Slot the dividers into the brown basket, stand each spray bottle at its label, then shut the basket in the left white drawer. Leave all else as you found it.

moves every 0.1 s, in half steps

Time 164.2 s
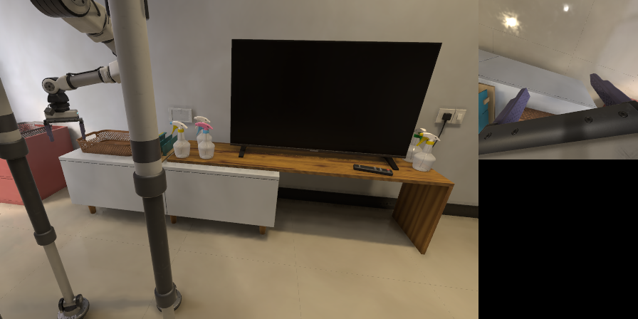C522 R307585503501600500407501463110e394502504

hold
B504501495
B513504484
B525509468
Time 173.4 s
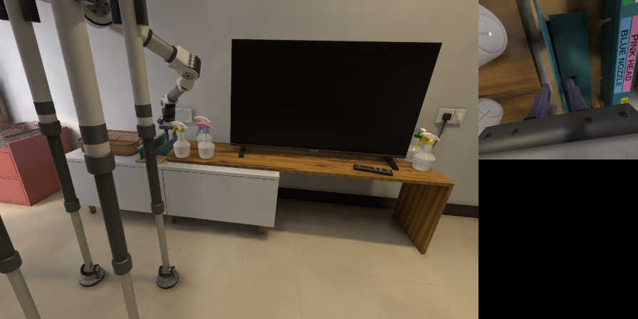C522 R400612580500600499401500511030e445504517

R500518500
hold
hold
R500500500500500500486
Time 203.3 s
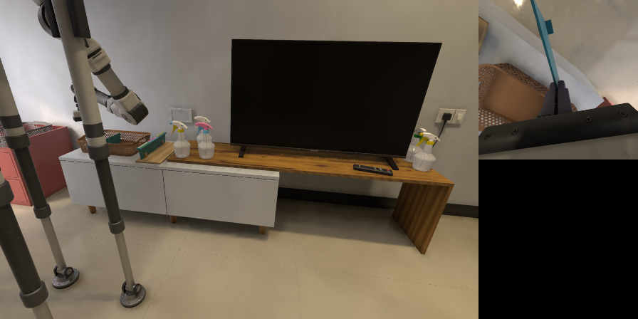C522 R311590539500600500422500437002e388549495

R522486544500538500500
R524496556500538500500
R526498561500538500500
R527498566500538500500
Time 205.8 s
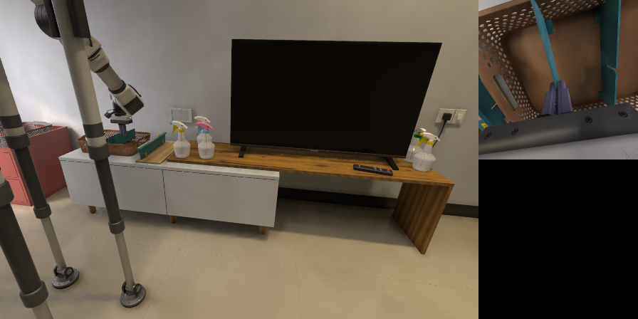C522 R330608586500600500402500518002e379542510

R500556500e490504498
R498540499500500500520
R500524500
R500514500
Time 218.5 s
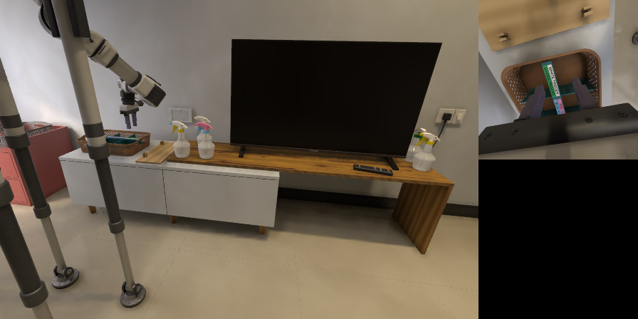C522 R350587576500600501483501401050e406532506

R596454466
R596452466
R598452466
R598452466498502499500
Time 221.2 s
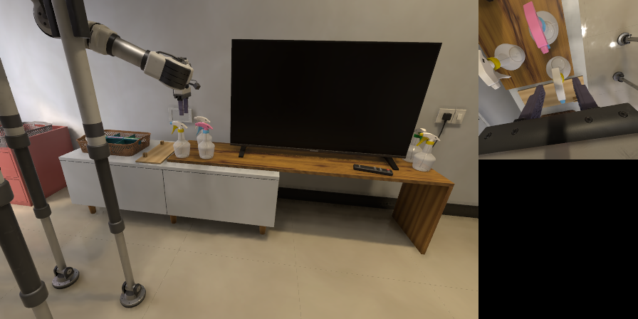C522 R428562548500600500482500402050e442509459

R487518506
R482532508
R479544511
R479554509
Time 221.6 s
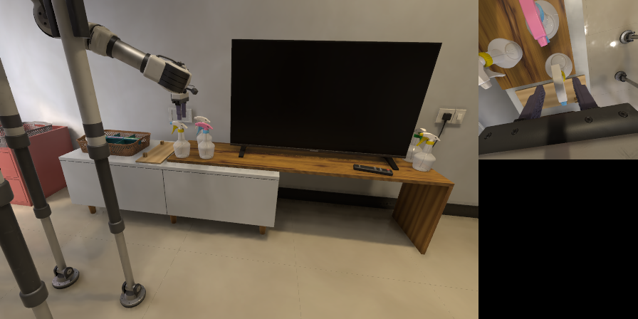C522 R424569550499600500482500402050e441512461

R485556507
R492546504
R497534501501500498479
R500522500
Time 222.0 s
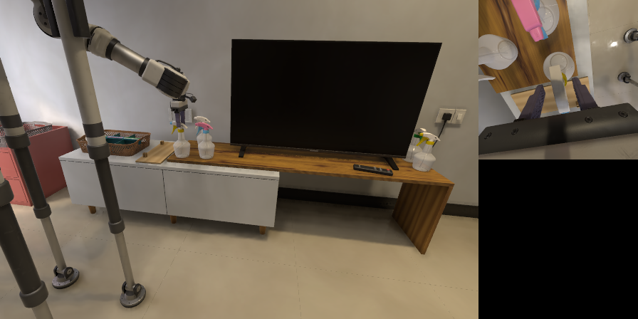C522 R423578551500600500482500402050e438516461

R500512500
hold
hold
R500500500500500500468
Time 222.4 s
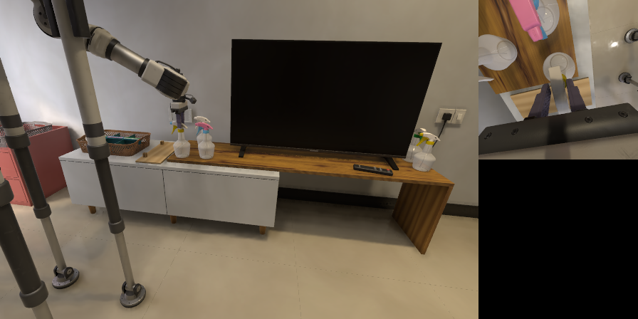C522 R423579551500600500482500402023e438517461

hold
hold
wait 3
R498494499
R496484500
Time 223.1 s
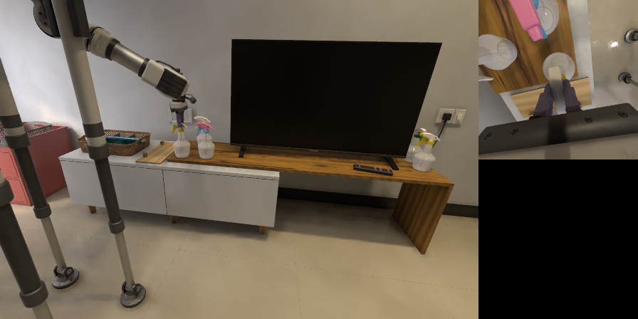C522 R423579551500600500482500402019e438517461

R486472508500498500500
R473466515
R449464528500496500500e504486540
R428464537500494500500
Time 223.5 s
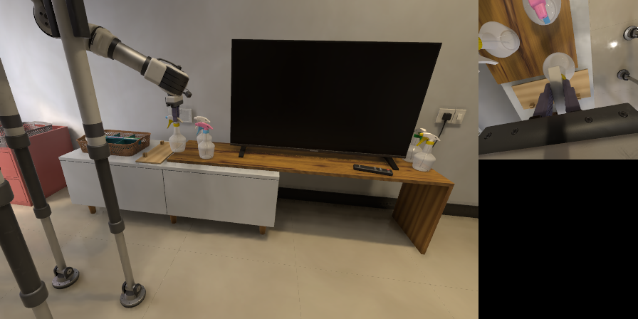C522 R415572555500600500484500401019e439515466

R415468545500492500500
R408472547499492502500
R405474548499492502500
R406472550500492500500
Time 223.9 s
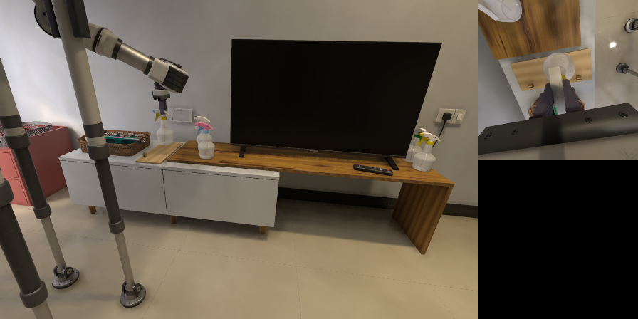C522 R396565565500600499490499400019e436514482

R405472550502492501500
R405474550502492501500e467486582
R406476550500492500500
R406478550500492500500
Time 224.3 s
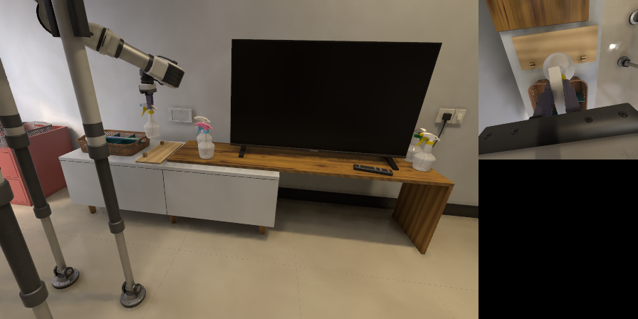C522 R378561574500600500495500400019e428512500

R405484550502492501500
R403490549502492501500
R402496551500492500500
R402498551500492500500e434482574
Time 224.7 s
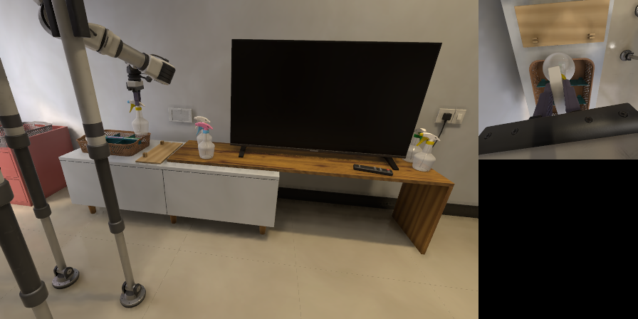C522 R355558586501600499502499400019e416510516

R404500552502492501500e432480568
R404500552502492501500e426482562
R402500551501492503500e419484557
R403498549501492503500e414482553
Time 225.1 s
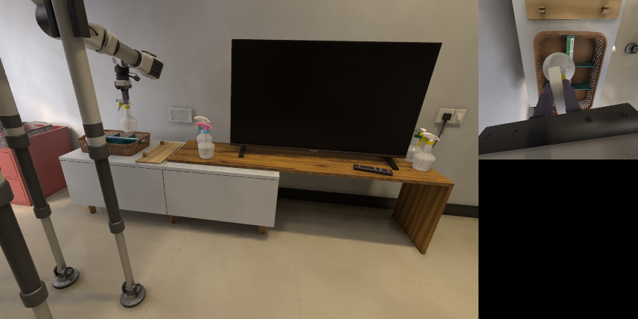C522 R334558597500600500508500400019e400506530

R413498544500492500500e417480546
R425498540502494501500e423480540
R446500529502496501500
R467500520
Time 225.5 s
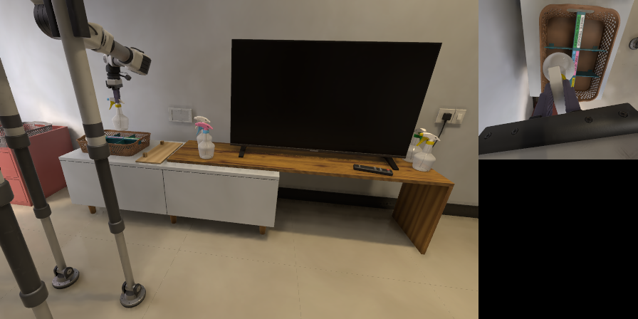C522 R321558604500600500512500401019e384502538

R484500509
hold
R500500500500498500500
hold
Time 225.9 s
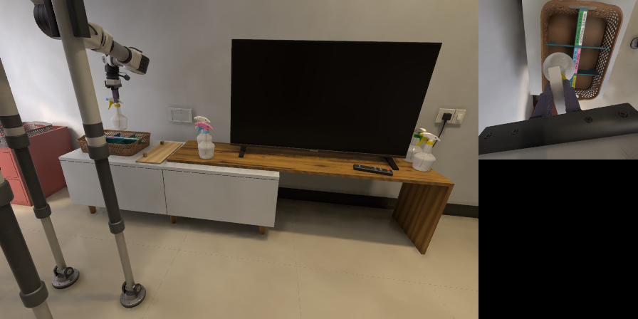C522 R319558605500600500512500401019e382501539

R502498501500500500500
hold
R500500500
hold
R500504500
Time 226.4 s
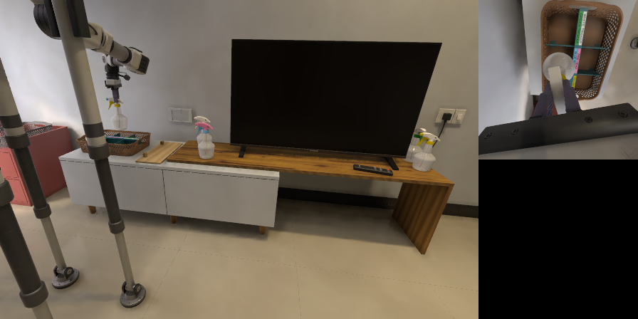C522 R319558605500600500512500401019e382501539

R502510501
R504524501
R504540501
R502556501
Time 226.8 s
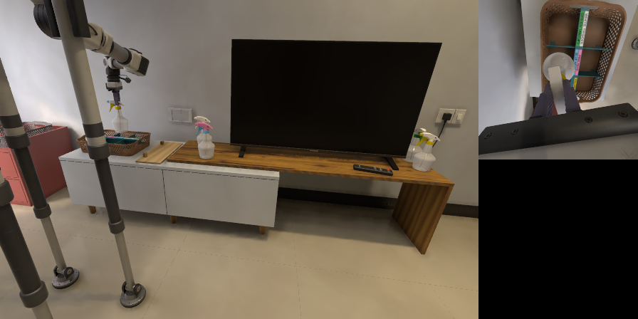C522 R320563605500600500512500401019e381504538

R500566500
R502568501
R500562500
R500550500e491514496
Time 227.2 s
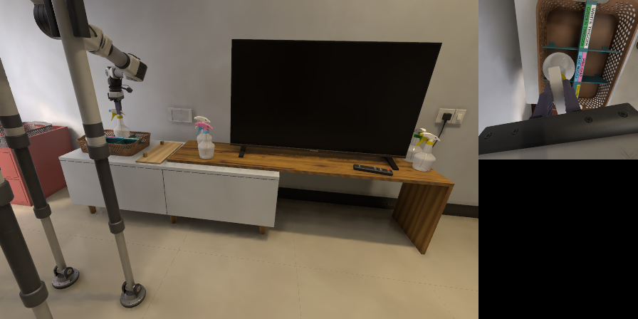C522 R320577605500600500512500401019e379509537

R500536500
R502522501500500500526
R500514500
R499506502
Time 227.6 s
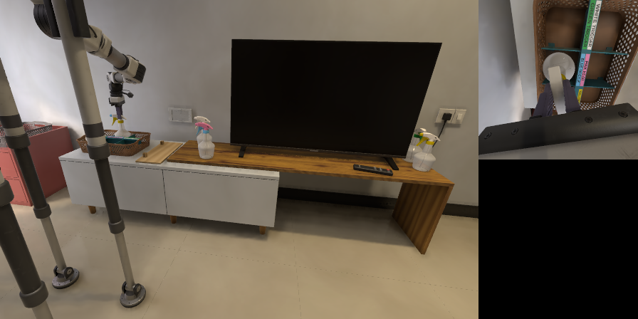C522 R320583605500600500512500401024e377511536

hold
R500500500
hold
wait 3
R500490500
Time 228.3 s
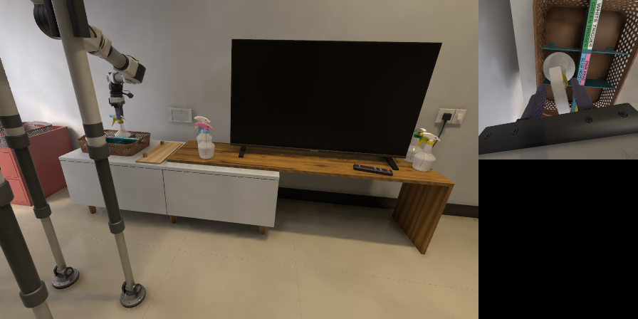C522 R320583605500600500512500401045e377511536

R503478499
R510464495
R523456489500502500505
R548460481
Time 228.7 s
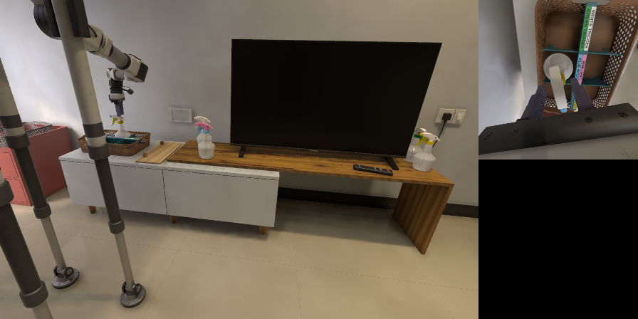C522 R322576604500600500512500401045e381510536

R568470472500502500500e573498476
R586482464500504500500e586504464
R599488458500504500500e590510453
R604492456498504499500e587514445
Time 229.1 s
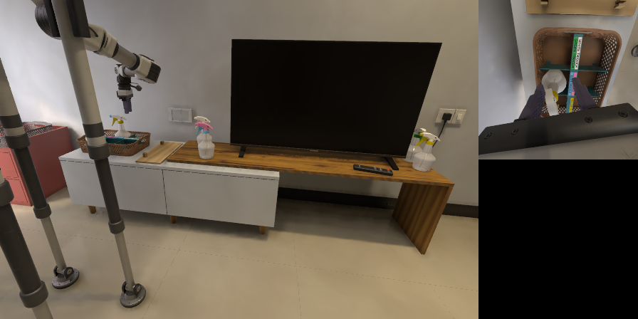C522 R339572597500600501510501400050e399511528

R603492458498504499500e581508443
R603494458498504499500
R604492456498504499500
R604492456498504499500
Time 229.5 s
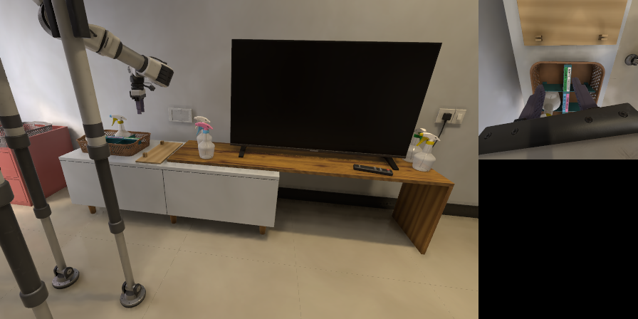C522 R361570588500600500507500400050e415513515

R602492457500504500500e562500431
R602494457500504500500e558496430
R603492458500506500500e554494430
R604492456498506499500e547494430
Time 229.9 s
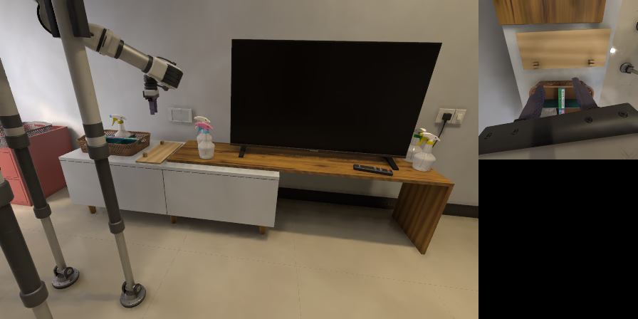C522 R383568579500600501503501400050e428512500

R603492458e543492431
R603492458498504499500e537492430
R602492457500504500500e535490430
R602492455500504500500
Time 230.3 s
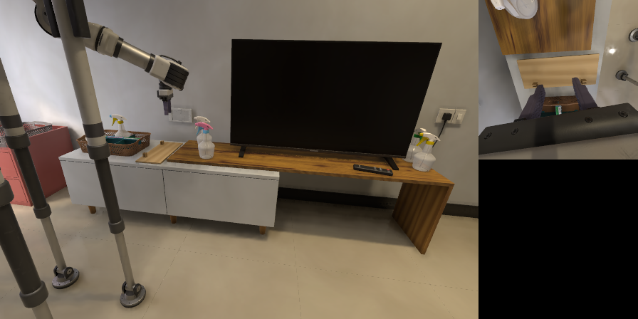C522 R405566570499600500500500400050e436511484

R604492456500504500500
R603490458499506497500
R603492458
R602492457500504500500e517482444
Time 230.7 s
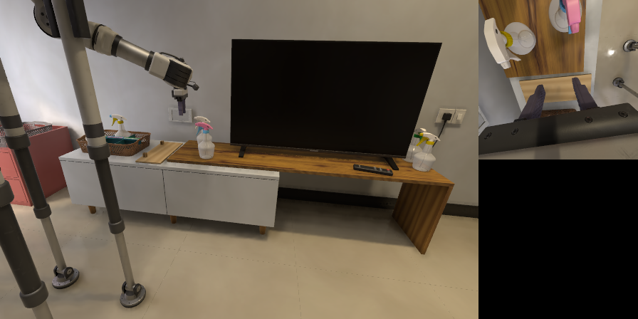C522 R426565561500600500497500400050e441509471

R602492457500504500500e515480448
R603490458500504500500e513480454
R602492457500504500500e509484459
R594492460500504500500e507486464
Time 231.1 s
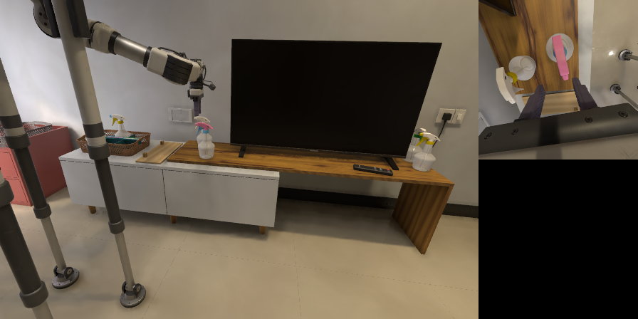C522 R448563552499600500494500400050e444505461

R581494466501504498500e506486472
R559494475
R538496484500502500500
hold
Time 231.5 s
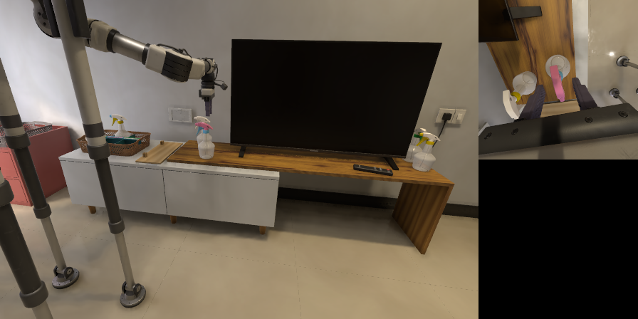C522 R461562546500600500492500400050e445503456

R504500500
hold
R500500500
R498502499
R492506504
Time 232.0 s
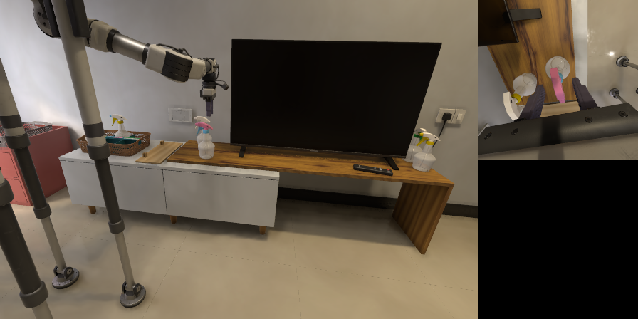C522 R462562546500600500492500400050e445503456

R484512509500498500500
R478526513498496499500
R476542512498494499500
R482554508
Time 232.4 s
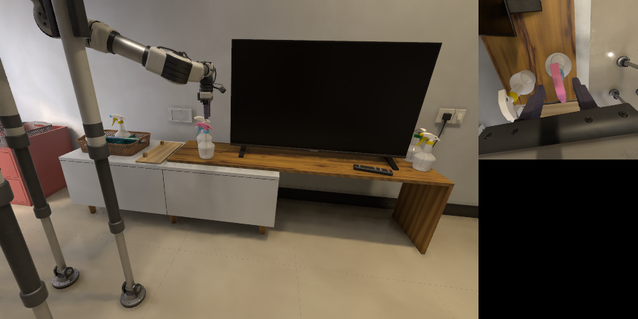C522 R458567548500600499494499400050e444505459

R490556505
R497550501
R500540500500500500480
R500524500
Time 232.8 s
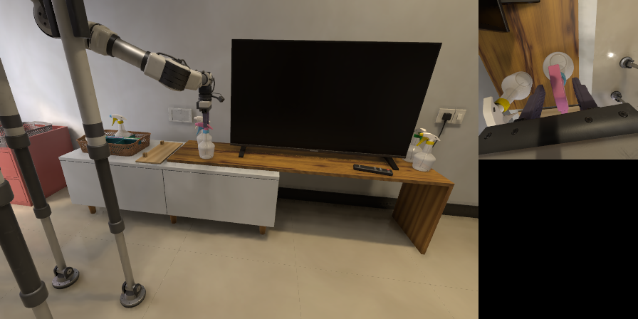C522 R457578548500600499495499400050e441510460

R500514500
hold
hold
R500500500502500501468
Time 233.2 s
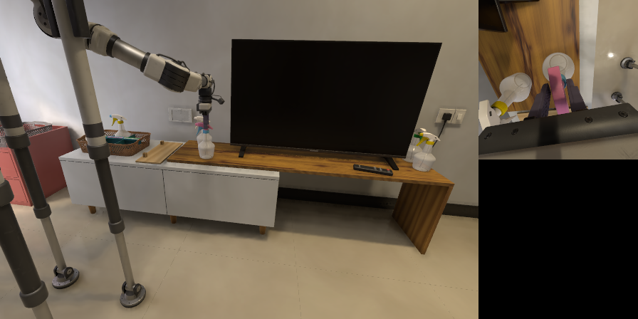C522 R457579548500600499495499400030e441511460

hold
R500500500500500500500
hold
hold
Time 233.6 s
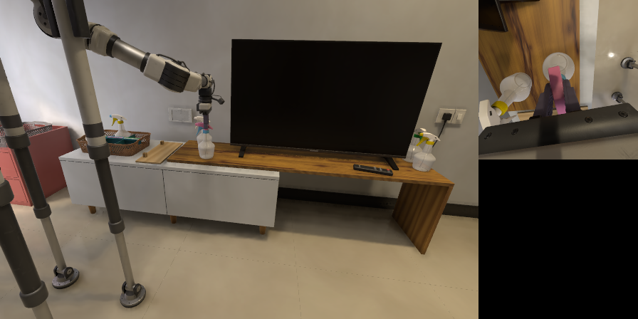C522 R457579549500600500495500400019e441511460

hold
R500492500
R496484500e505488498
R482474502500498500500
R466468506500496500500
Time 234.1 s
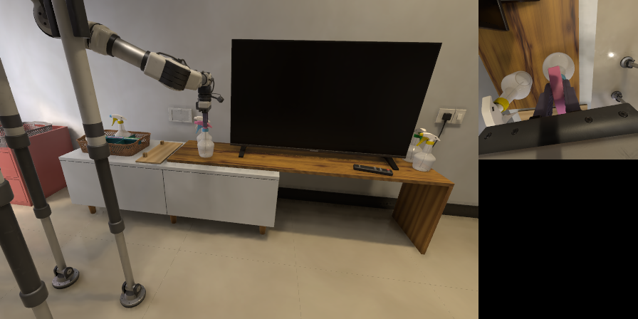C522 R455576549500600500495500400019e442509459

R440468512500492500500
R417474516500490500500
R399480518500488500500
R393484518500486500500e498504523
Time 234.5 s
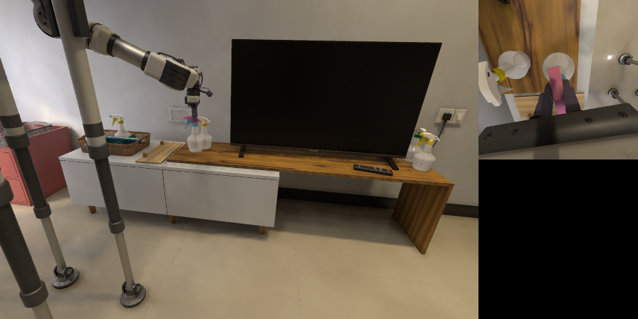C522 R439571552500600500502500400019e441510461

R390486519499486502500e498502529
R390486519499486502500
R390486519500488500500
R390486519500488500500
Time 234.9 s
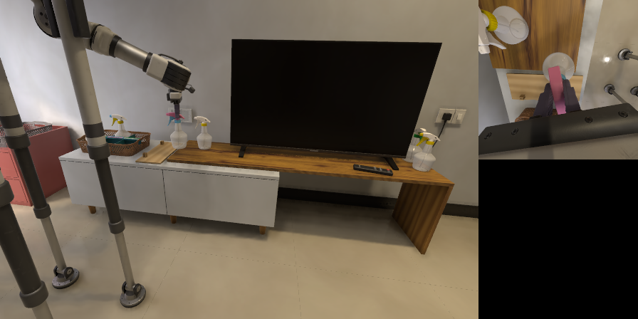C522 R419568555500600500511500401019e440511468

R388484520499486502500
R390484519499486502500
R390486519500486500500
R390486519500486500500e477502568
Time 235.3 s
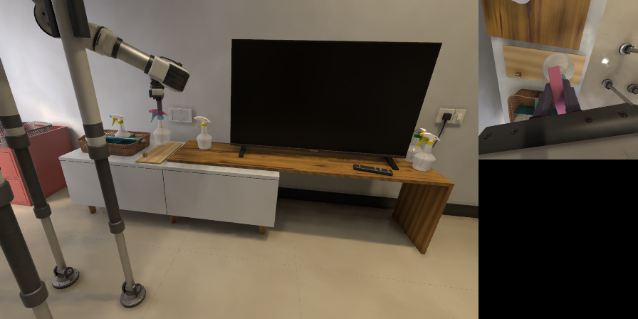C522 R393564559500600500522500402019e437513480

R390484521500488500500e473498573
R390484519500488500500e467500575
R390486519499486502500e460502577
R390486519499486502500
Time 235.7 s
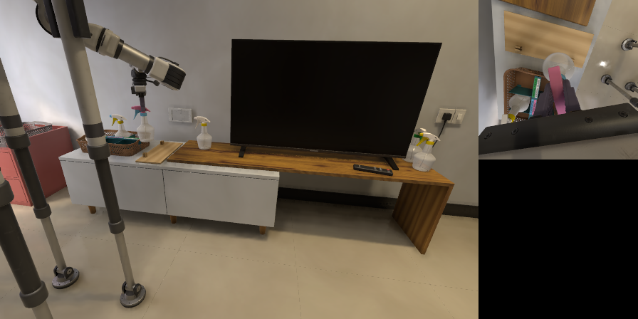C522 R369561563500600500531500405019e430513497

R390486519500488500500
R390488519502488501500
R390492521502486501500
R390494521499486502500
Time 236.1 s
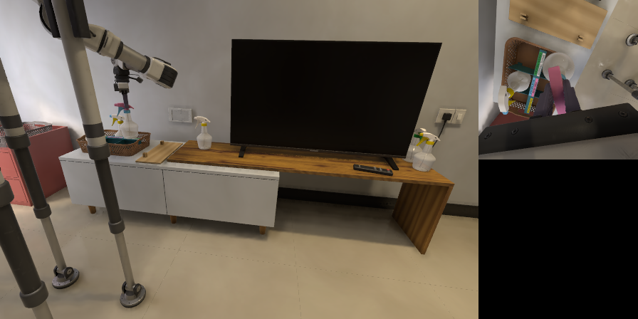C522 R349559567500600500539500408019e417513513

R389496518499486502500
R390498519502488501500e425488564
R399500518502488501500e428486556
R413500515500490500500e434488546
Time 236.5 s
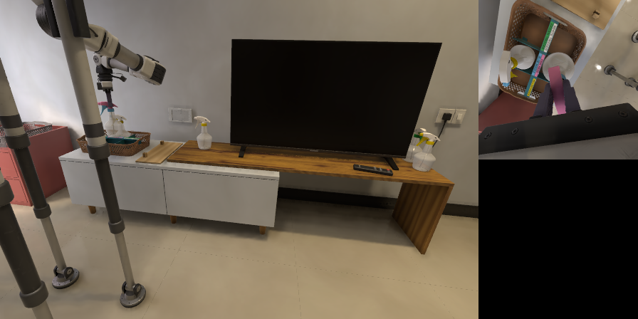C522 R323558571500600500549500413019e401511527

R438500511500492500500
R460498509
R482498504501498503500
R494500500
